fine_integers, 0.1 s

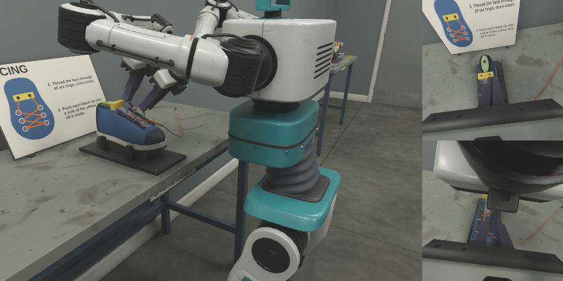R 439 62 1027, 73 -1 -68, -2 -100 0, 20. L 520 61 1044, 55 -1 -83, -2 -100 0, 2. Base. Camera -227 812 1301, 46 -81 -37, -86 -50 1
43940,6246,102671,28720,-339,12566,1998,52022,6086,104411,30034,-319,9100,188,0,0,0

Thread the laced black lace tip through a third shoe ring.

43974,6242,102633,28726,-337,12553,1998,53078,6097,106094,29892,-310,9516,0,0,-3,-3
